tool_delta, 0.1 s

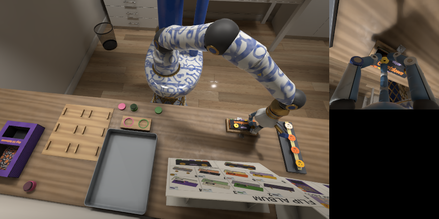R 418 694 273, -1 100 0, -100 -1 10, 16, tips 0 -15 146, 14 9 146, -15 9 146. Base. Camera 746, -2 88 48, 100 2 0

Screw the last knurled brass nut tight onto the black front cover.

R500500500500500503485t500504498i492497496m509495496 B500500500
